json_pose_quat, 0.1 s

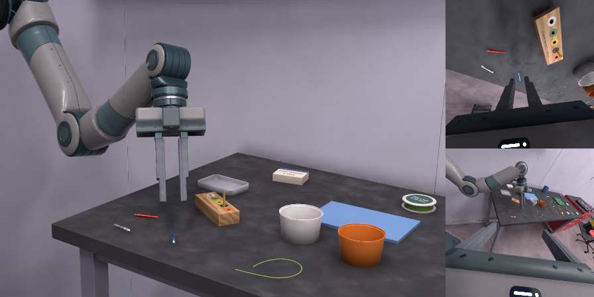R 501 -303 277, 52 67 -53, 86 -44 27, 128. L 755 20 67, 33 -34 -88, 74 68 1, 26. Camera 1570 -933 519, -57 77 -28, 80 60 1
{"right": {"position": [0.501, -0.303, 0.277], "rotation": [0.139, -0.711, -0.511, -0.463], "gripper": 0.128}, "left": {"position": [0.755, 0.020, 0.067], "rotation": [0.226, 0.391, 0.887, -0.093], "gripper": 0.026}}

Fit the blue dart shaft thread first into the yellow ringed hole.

{"left": {"position": [0.757, 0.017, 0.058], "rotation": [0.223, 0.394, 0.886, -0.100]}}
